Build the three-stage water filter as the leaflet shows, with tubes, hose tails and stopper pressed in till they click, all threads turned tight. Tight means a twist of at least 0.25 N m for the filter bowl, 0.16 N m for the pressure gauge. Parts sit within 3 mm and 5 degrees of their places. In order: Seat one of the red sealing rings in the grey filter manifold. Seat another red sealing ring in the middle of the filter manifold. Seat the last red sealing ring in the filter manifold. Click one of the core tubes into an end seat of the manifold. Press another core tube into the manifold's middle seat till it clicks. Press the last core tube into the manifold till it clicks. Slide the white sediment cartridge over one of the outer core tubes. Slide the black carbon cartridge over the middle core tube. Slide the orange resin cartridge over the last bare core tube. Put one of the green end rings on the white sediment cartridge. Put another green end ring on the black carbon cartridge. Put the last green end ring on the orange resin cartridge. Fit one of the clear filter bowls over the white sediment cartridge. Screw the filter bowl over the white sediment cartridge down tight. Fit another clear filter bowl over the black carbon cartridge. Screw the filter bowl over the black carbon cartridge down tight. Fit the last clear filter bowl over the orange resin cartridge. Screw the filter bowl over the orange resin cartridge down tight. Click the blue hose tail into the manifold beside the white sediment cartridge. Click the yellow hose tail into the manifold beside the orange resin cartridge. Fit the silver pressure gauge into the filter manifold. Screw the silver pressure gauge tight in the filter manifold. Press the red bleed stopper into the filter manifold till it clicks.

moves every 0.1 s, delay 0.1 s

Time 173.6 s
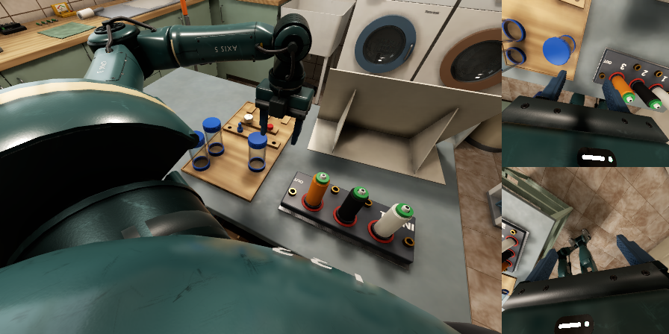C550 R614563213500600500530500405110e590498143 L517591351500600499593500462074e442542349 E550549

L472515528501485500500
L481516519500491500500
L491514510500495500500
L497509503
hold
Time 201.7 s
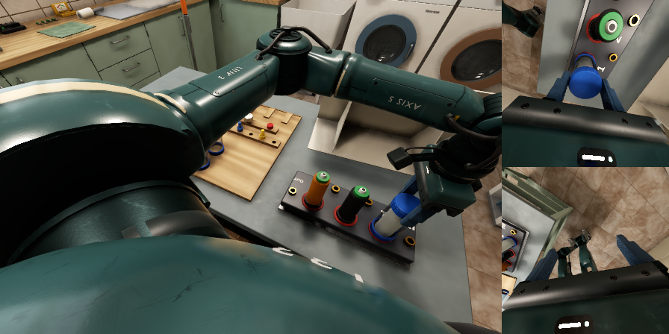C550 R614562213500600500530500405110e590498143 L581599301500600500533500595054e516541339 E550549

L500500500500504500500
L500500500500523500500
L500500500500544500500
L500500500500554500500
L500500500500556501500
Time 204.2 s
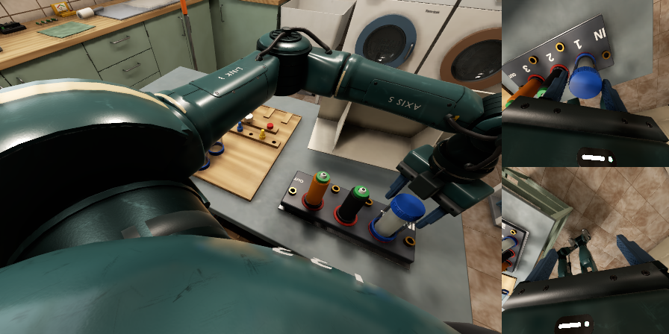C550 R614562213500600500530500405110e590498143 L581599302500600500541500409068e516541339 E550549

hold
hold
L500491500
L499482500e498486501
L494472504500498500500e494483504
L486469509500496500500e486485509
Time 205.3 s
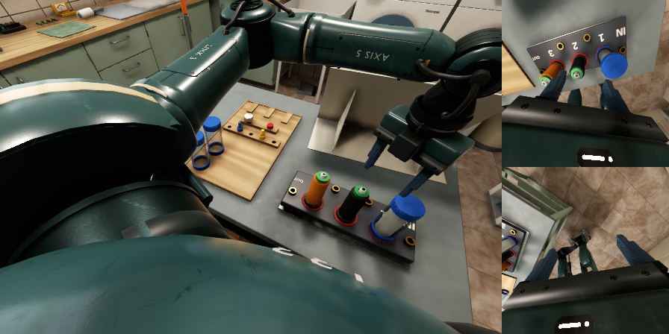C550 R614562213500600500530500405110e590498143 L564585314500600500557500418068e494533350 E550549

L454503532500486501503
L454503532500486501500
L454503532500485500500
L454503532500485500500
L454503532500485501500
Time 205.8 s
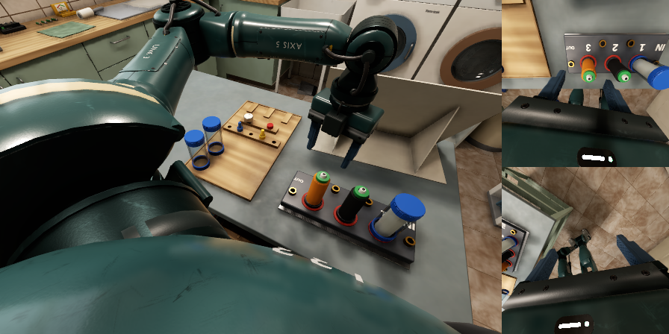C550 R614562213500600500530500405110e589498143 L540586331501600500577500436071e464536354 E550549

L454504532500486501500
L454504532500486501500
L454503532500486500500
L454502532500486500500
L454503532500485500500
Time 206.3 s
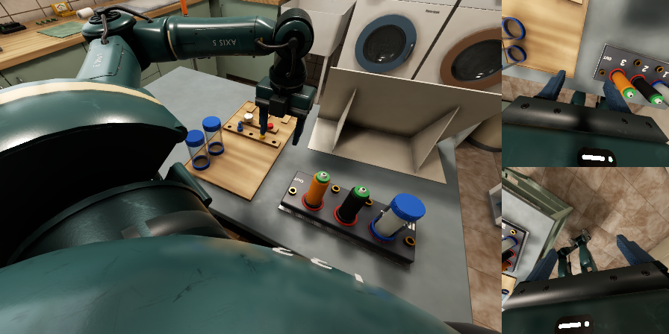C550 R614562213500600500530500405110e590498143 L518588346500600500590500456071e443538349 E550549

L455503532500485501503
L455503532500486501500
L454503532501486501500
L454504532501486500500
L455505531500486500500
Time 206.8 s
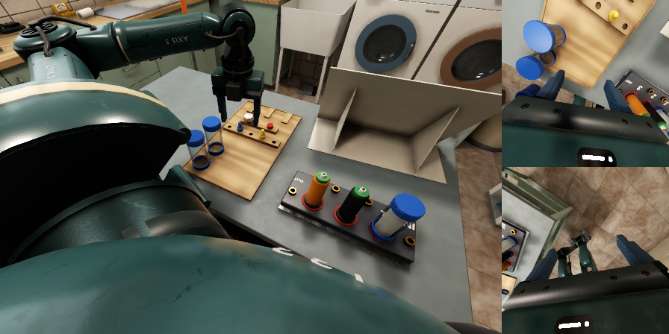C550 R614562213500600500530500405110e589498143 L492589365500600500599500484074e420539336 E550549

L460509528500487500500
Re500499500 L467513523500489500500e488503489
L478515515500493501500
L489514508
L497509503501499500500
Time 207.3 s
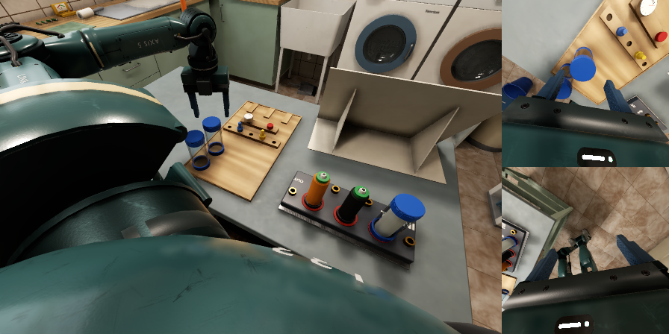C550 R614562213500600500530500405110e590498143 L475595377500600499600500502074e415540331 E550549

L500503501501499500500
hold
hold
hold
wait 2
L500506500
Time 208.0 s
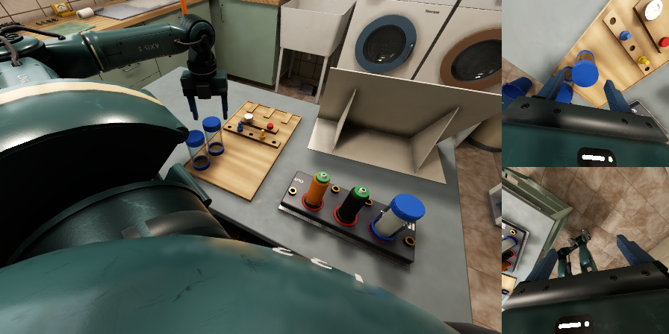C550 R614562213500600500530500405110e590498143 L474597377500600500600500503074e415540331 E550549

L500513500
L499517500
L500517500
L500514500
L500510500
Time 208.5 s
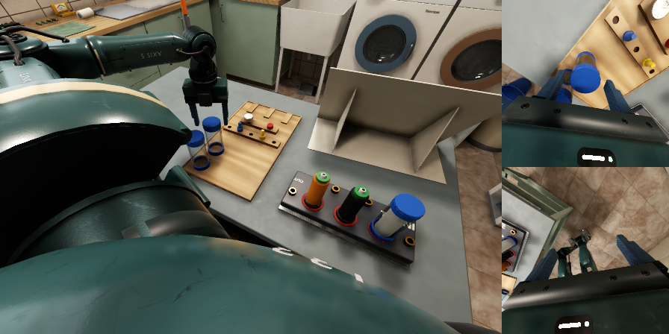C550 R614562213500600500530500405110e590498143 L474604377500600500600500503074e415540332 E550549

hold
hold
L500500500
L500500500500500500471
hold
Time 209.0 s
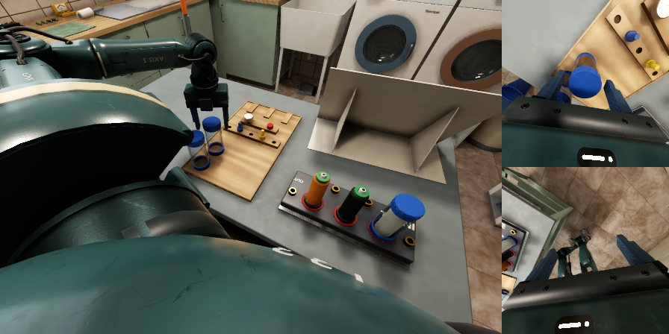C550 R614562213500600500530500405110e590498143 L474606377500600500600500503069e415540332 E550549

hold
hold
hold
hold
L500500500500500500491
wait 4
L501491499
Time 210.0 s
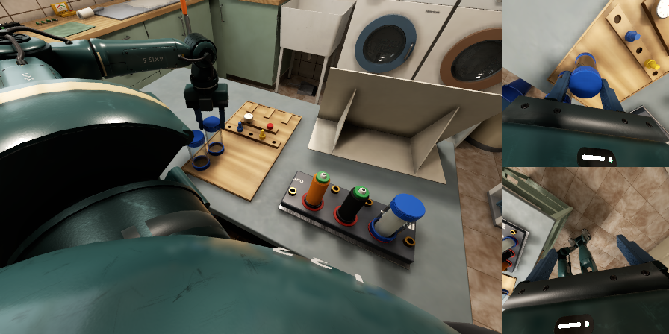C550 R614562213500600500530500405110e590498143 L474606377500600500600500503053e415540332 E550549

L504481498500497500500
L514470493500487500500
L525464488500476500500
L535467484500467500500
L540475481500462500500
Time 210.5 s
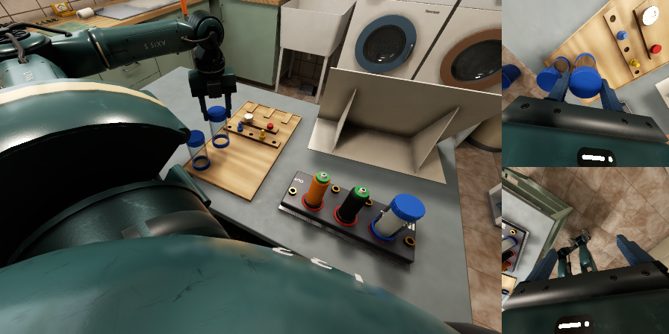C550 R614562213500600500530500405110e590498143 L484591373500600500594500533053e418540335 E550549

L542481480500459500500
L541483479500459500500
L541484478500459499500
L540484477501459499500
L540484477500458500500e532492516
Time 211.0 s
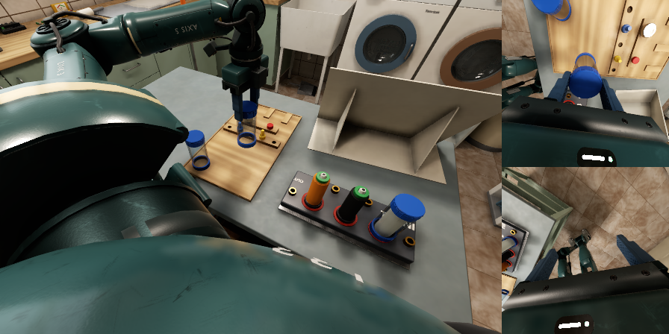C550 R614562213500600500530500405110e590498143 L503583363500600500554500584053e429539343 E550549

L539484476500459500500e533489515
L539484475500459500500
L537485474500459500500
L537484474500459499500
L537484473500458499500
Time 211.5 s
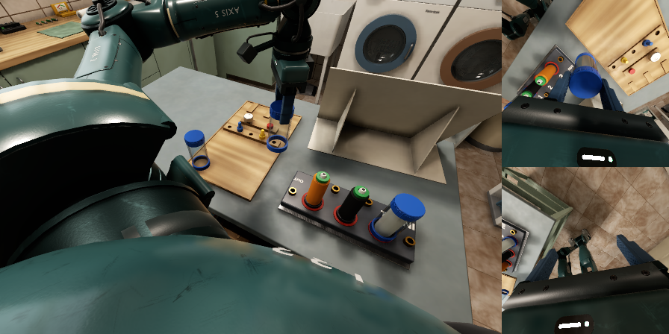C550 R614562213500600500530500405110e589498143 L525574348500600500476500597053e451533351 E550549

L536483471500458500500
L535483470500459500500e540484503
L535484470500459500500e539481500
L534484470500459500500
L533484468500459500500
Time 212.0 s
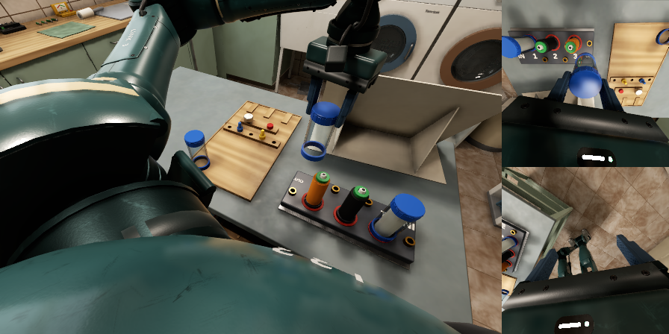C550 R614562213500600500530500405110e590498143 L543565332499600500417500556053e472525353 E550549

L532484467500459499500
L532487467500459499500
L531491467500460500500
L528503471500464500500
L522515477500471500500
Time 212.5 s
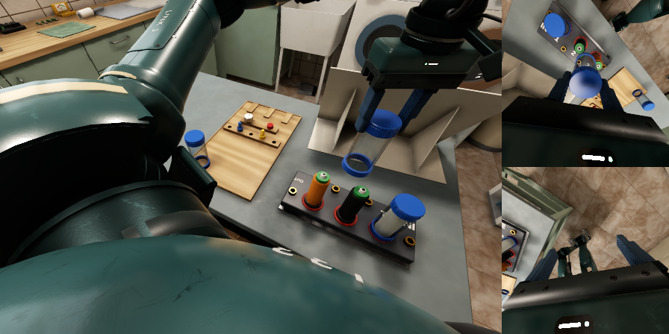C550 R614562213500600500530500405110e589498143 L558560317500600500400500494053e489518349 E550549

L512520487500483500500
L504517495
L501510500500499499500
L500504500
L500500500
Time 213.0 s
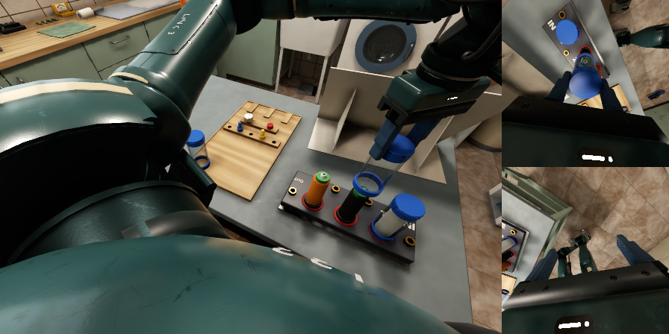C550 R614562213500600500530500405110e589498143 L563568312500600500404500473053e496520347 E550549

hold
hold
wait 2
L500506501
L499512501
L499516501
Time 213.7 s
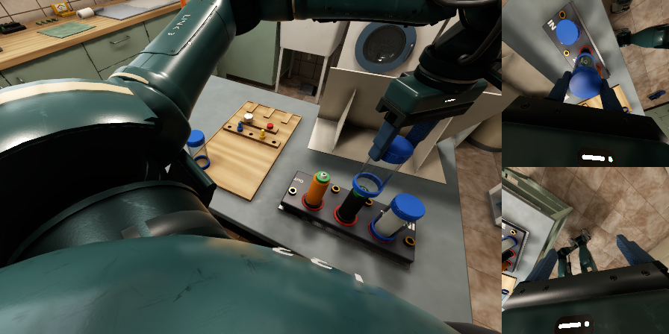C550 R614562213500600500530500405110e589498143 L563569312500600500404500473053e496520347 E550549

L500515501
L500515500
L500516500
L500522500
L500528500e502509501
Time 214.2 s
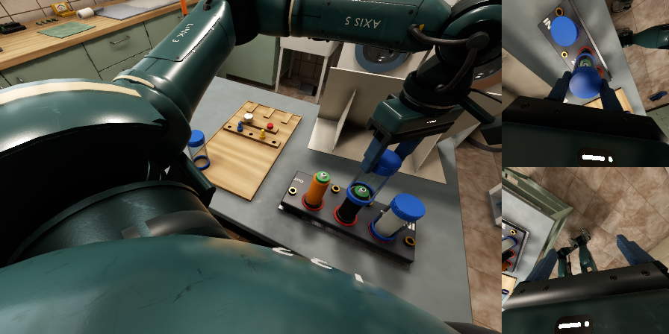C550 R614562213500600500530500405110e590498143 L563579312500600500404500473053e496525348 E550549

L500532500
L500532500500500500500
L500527500
L500519500
L500509500
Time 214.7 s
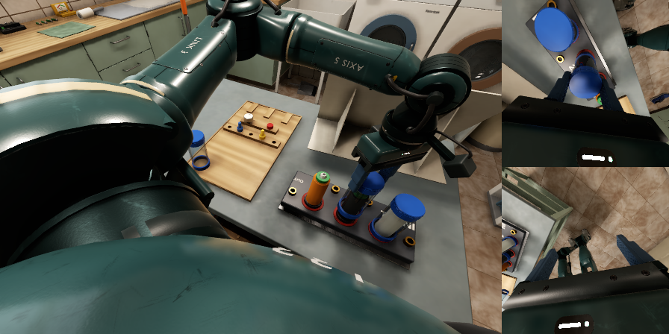C550 R614562213500600500530500405110e589498143 L563594312500600500404500473053e497531349 E550549

hold
hold
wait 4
L500504499
L500508499
L500508499
